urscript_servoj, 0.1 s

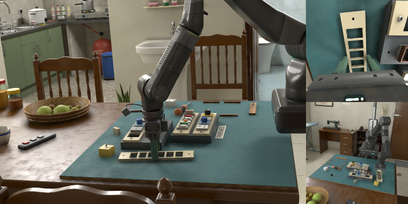R joints -27 64 83 0 33 22, 555 174 29, 0 -1 -100, 9 -100 1, 57. Torso joints 526. Base. Camera 270 1503 573, 20 -94 -26, -98 -19 -7
servoj([-0.4643, 1.1109, 1.4491, -0.0083, 0.5826, 0.3799])
rq_move(123)
set_torso([0.526])
set_base([0.000, 0.000, 0.0000])

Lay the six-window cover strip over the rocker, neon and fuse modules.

servoj([-0.4313, 1.0532, 1.4774, -0.0016, 0.6048, 0.2104])
rq_move(146)
set_base([0.000, 0.000, -0.0001])
